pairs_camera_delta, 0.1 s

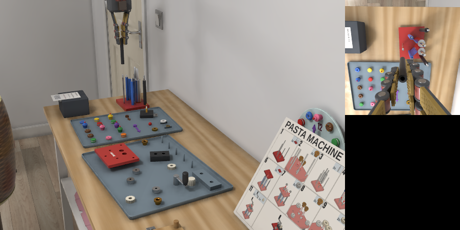R -214 -315 1986, 2 93 37, 91 -17 39, 13. Base. Camera 745, -1 -93 -37

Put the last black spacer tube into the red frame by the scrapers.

position x=-5 y=+8 z=+17 rotation rx=+0.4 ry=+0.0 rz=+0.0 grip=-4 | base forward=+0 left=+0 turn_left=+0.0
